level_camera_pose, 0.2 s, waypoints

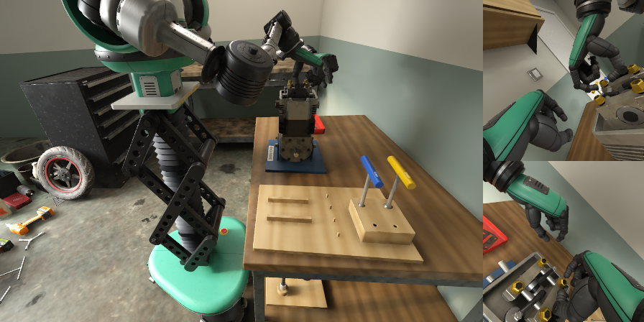R 214 200 794, 3 100 -1, 100 -3 6, 12, tips 18 28 106, 17 66 108, 6 43 73, -10 41 63, -22 40 58. L 303 198 869, 26 81 -53, -31 59 75, 7, tips 15 -32 124, 15 -62 125, 6 -44 74, -10 -40 66, -22 -39 60. Base. Camera 1242, -3 51 86, 100 6 0
R554550448503600499600497506012t500500500i500500500m500500500r500500500l500500500 L576550467526581447469559575007t500500500i500500500m500500500r500500500l500500500 B500500500

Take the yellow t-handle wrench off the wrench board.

R554549448t500499500r500499501 Lm500500499
